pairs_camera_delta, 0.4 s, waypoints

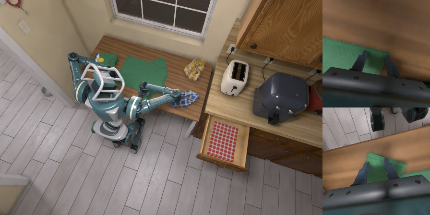R -153 -98 1639, -2 41 91, -95 -30 11, 42. L -442 -263 1711, 2 30 95, -95 -28 11, 49. Base. Camera 2278, 2 -42 -91

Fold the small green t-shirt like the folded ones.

R: position x=+0 y=+5 z=+11 | L: position x=+1 y=+4 z=+13 | base forward=+0 left=+0 turn_left=+0.0
